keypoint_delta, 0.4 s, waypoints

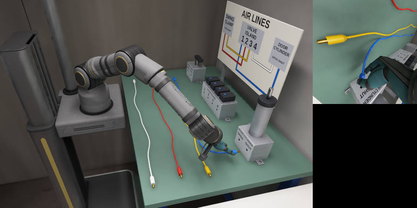R 270 607 555, 82 54 -19, -12 50 86, 4, tips 13 28 104, 13 50 105, 6 38 53. Base. Camera 655, 0 58 82, 100 0 0

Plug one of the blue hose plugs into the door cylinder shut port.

R515503502500506511499502503t500507498i501492498m500500500 B500500500
